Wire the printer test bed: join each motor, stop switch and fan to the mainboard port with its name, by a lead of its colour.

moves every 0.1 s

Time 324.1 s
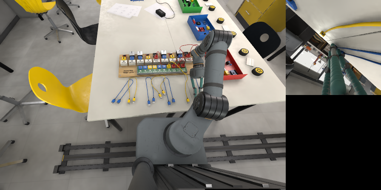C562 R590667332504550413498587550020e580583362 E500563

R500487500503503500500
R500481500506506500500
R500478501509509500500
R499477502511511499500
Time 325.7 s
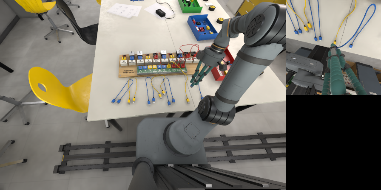C562 R573640346480593470555536575020e577541319 E500563

R477494522510513492500
R476494523510513492500
R476496524510514491500
R476497525509514491500
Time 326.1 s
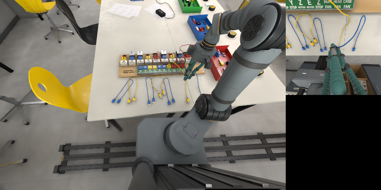C562 R564638356488599488573517567020e568537313 E500563

R475499527508513490500
R476501527508513489500
R476502527507513489500
R476503527507514489500e477503517
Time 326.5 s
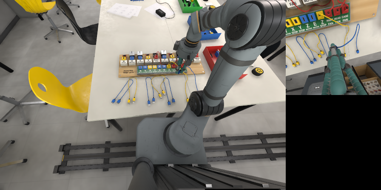C562 R553638367504600500585497552020e558537316 E500563

R478505529507514489500
R478507528506513488500
R479508528505513488500
R480510528505513487500
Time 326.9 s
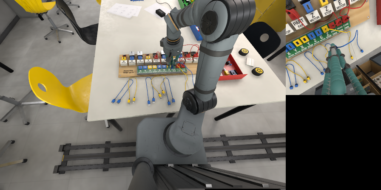C562 R544640380522597506592477533020e545540328 E500563

R482511527504514487500
R483512526503514487500
R485513525503512487500
R488514522503511488500
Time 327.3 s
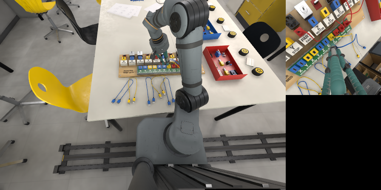C562 R537645391541591503590459514020e528549343 E500563

R492511515502508491500
R495507509501505495500
R498503504501503498500
hold
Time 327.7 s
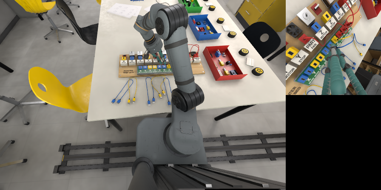C562 R534649396550587501587450505020e521556351 E500563

hold
hold
hold
hold
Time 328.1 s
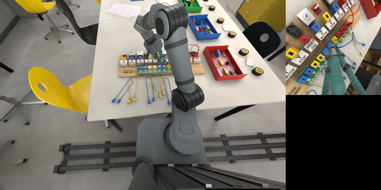C562 R534649396550587501587450504020e521555350 E500563

hold
hold
hold
hold
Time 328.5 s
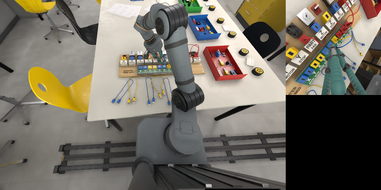C562 R534649396550587501587450504020e521555350 E500563

hold
hold
R500504501501500497500
R500509502503501495500
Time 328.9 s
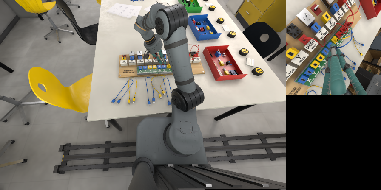C562 R534649397551586501586449504020e520556351 E500563

R500512501504501495500
R500511500503501496500
R501509500
R501508500
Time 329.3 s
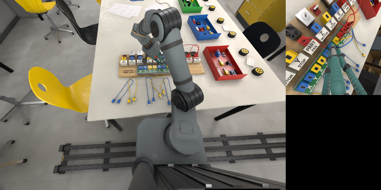C562 R534654397556583504583444501020e516559352 E500563

R501506500
R501504500
R501504500
hold
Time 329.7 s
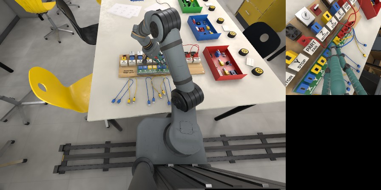C562 R534655397556583504583444500020e516559353 E500563

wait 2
R501504500
R501505500
hold
R501505500
hold
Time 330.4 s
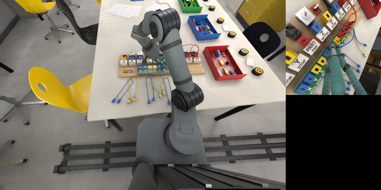C562 R534655397556582504582443500020e516560353 E500563

hold
hold
R501506500
R501507500
hold
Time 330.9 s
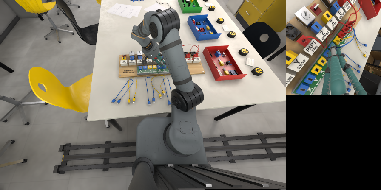C562 R534656397557582504582443500020e516560354 E500563

hold
hold
hold
R501502500
R501499500
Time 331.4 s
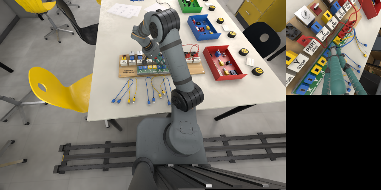C562 R534656397556582504583443500020e516560353 E500563

hold
hold
hold
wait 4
R500499500500500500510
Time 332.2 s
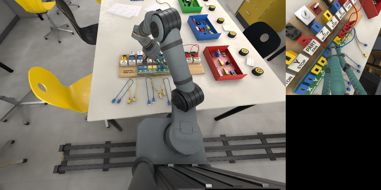C562 R534656397555583504583445501020e517560353 E500563

R500499500500500500505
hold
hold
hold
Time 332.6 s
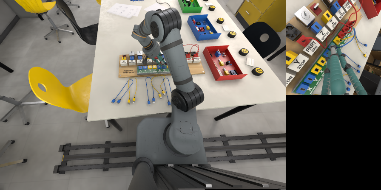C562 R534655397555583504583445501026e517559353 E500563

R499498500
R496494500
R497493500500500504500
R500495500499500510500
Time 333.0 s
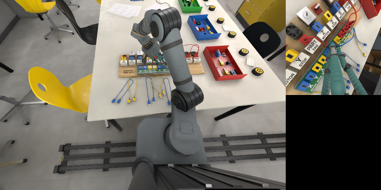C562 R533654397554584504584446501026e518558352 E500563

R505497500498500515500
R506498501499500517500
R506498501499500518500
R506498501498499518500
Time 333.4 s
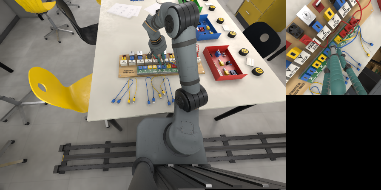C562 R535653397533595502595467502026e530553349 E500563

R507498501498499518500
R506498501499499518500
R506498501499500516500
R505498501499500513500
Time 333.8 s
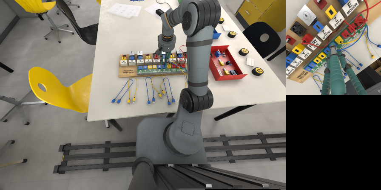C562 R538652397508600501600492504026e543550347 E500563

R503499501500500509500
hold
hold
hold
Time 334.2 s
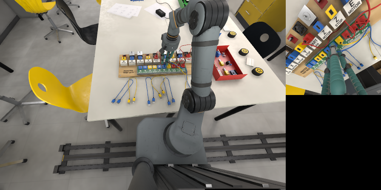C562 R539652397500600501600500504026e547550346 E500563

R500500500499500500483
R500502498
R499504497499499500500
R499504498
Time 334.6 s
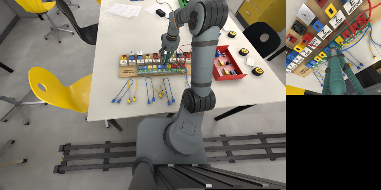C562 R538652397500600500600500504017e547550346 E500563

hold
R500501500
R500502500
hold
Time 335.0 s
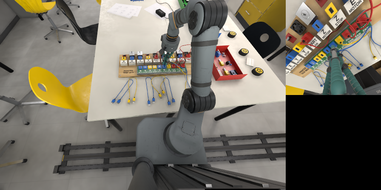C562 R538653397500600499600500505007e547550347 E500563

hold
hold
R500503500
R500506500
R500508500
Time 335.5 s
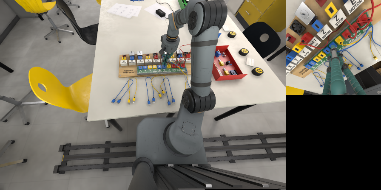C562 R538654397500600499600500505008e547551347 E500563

R500509500
R500510499499500500497
R500511499
hold
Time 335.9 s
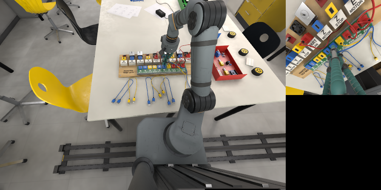C562 R538654397500600500600500505008e547551348 E500563

hold
hold
R500510499
R500506499
R500502499
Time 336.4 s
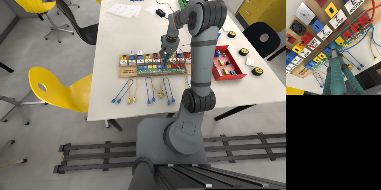C562 R538654397500600499600500505007e547551348 E500563

R500501499
hold
hold
R500500499500500500506
hold
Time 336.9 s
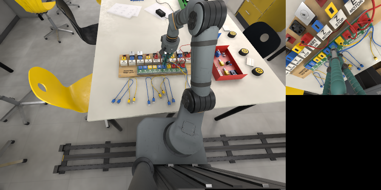C562 R538654397500600499600500505008e547551347 E500563

R500501499
hold
R500499500500500500517
R500494500
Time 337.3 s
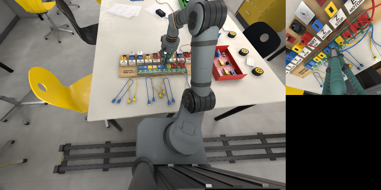C562 R538654396500600499600500505016e547551347 E500563

R500485500500499501500
R501476500500496502500
R502471499499492504500
R504470498499488506500
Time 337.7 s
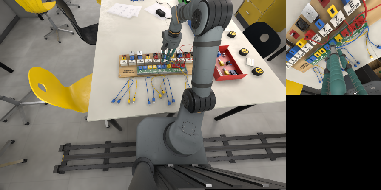C562 R539645396497600499599503511030e549548344 E500563

R506472496498485508500
R507474494498484508500
R508477493497483508500
R511480491496482508500
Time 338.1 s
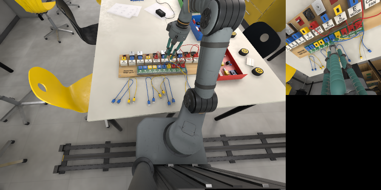C562 R541633394486599494593515533030e555547341 E500563

R513484490496482509500
R514486488496483508500
R515488487495483507500
R516491486494482507500
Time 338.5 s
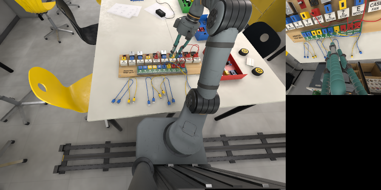C562 R547626389477596484579528554030e561549343 E500563

R517494485494482507500
R518497484493482507500
R518499483493482506500
R518501484493482505500
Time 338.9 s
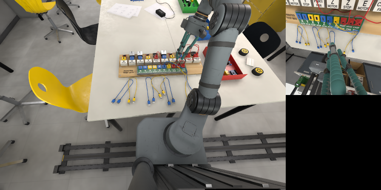C562 R554624383473592470562540568030e566553347 E500563

R519503483492482505500
R519505482492482505500
R519508482492482504500
R519510482491482503500
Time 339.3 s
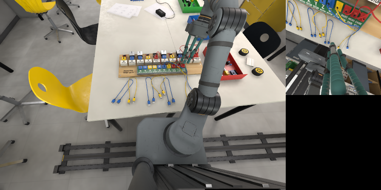C562 R562626375476586454539552576030e569558352 E500563

R518512482491482503500
R518514483491483502500
R518515483491483502500
R517517483491482501500
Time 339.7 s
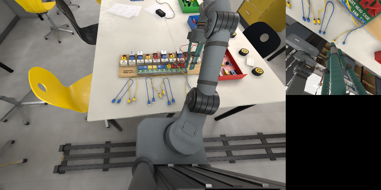C562 R570631368486578439517563576030e569563357 E500563

R516520484491482500500
R515521484491482500500
R514523485491483500500
R512524486492483499500
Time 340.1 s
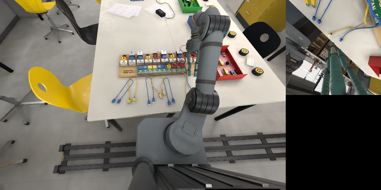C562 R576640361503568427497573568030e566569361 E500563

R511526487492483498500
R510527488492483498500
R508529489492483497500e485520508
R506529491493484497500e485523507
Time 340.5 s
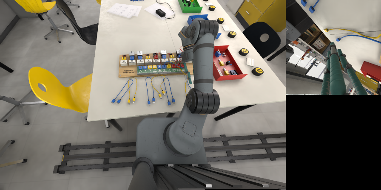C562 R582653355527556422482583553030e560576365 E500563

R504524493494486497500
R503517496497490498500
R501510498499494499500
R501504499
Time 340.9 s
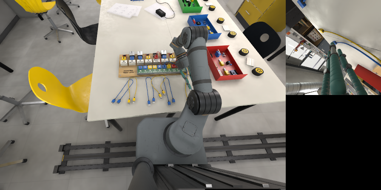C562 R583660352540550423477587544030e555582367 E500563

hold
hold
hold
hold
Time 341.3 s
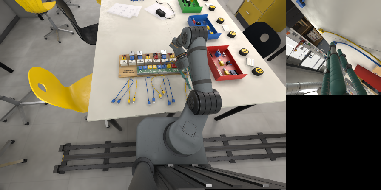C562 R583661352541550424476586544030e555582367 E500563

R505500492
R509502485500499500500
R511505481
R510508484500499500500
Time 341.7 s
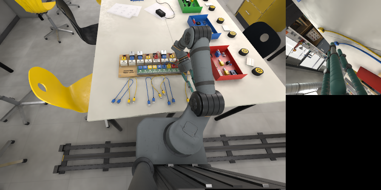C562 R586662347542550424476586544030e557580365 E500563

R507510489
R503511494
R501509497
R500506499500500500470
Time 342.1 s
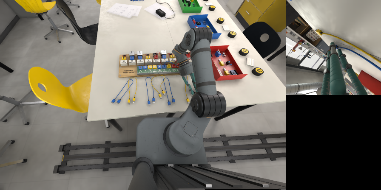C562 R588666344543550424476587544030e559582365 E500563

R500504501
R500504501500500501500
R499504500
hold
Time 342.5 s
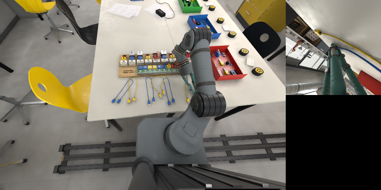C562 R588667344543550425476587544021e559583365 E500563

hold
hold
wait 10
R498499499
R499494500
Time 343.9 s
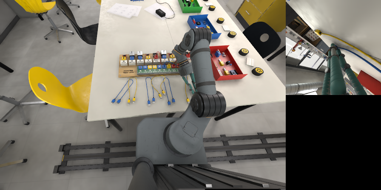C562 R588667344543550425476587544020e559583365 E500563

R501484500502503502500
R502476501505507502500
R503471502508511503500
R503469503509514504500
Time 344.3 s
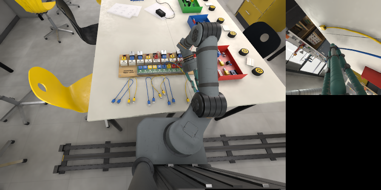C562 R589659344536555425477583550020e564573360 E500563

R502469504510515504500
R502470506510515503500
R501471508510515503500
R500472509510515502500
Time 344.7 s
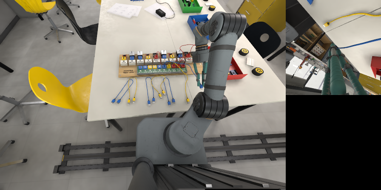C562 R590644347514570430487571569020e573560350 E500563

R499474510511515501500
R497476512511515501500
R497477514511515500500
R496479516511515500500
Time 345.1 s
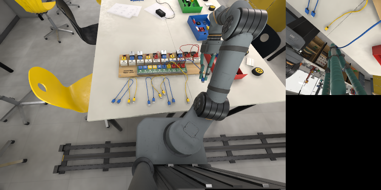C562 R589635351500580440500560580020e577553342 E500563

R495481518511515499500
R494482519511516498500
R492484521511516497500e503493486
R491486523512515497500
